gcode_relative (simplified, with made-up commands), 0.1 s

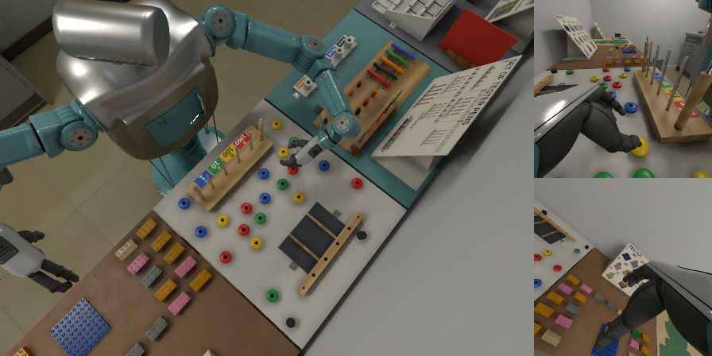R 394 -408 1218, 0 0 -100, 100 0 0, 96, tips 15 -12 123, 21 106 124, 4 106 125. L 462 192 881, -60 -23 -77, -35 94 0, 29, tips 15 -16 124, 15 -77 125, 6 -44 75. Base. Camera 709 -135 1882, -22 21 -95, 68 73 1

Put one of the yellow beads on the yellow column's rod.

T2 G91 G1 X-0.4 Y5.5 Z2.9 A0.1 B0.0 C3.8 S28.3
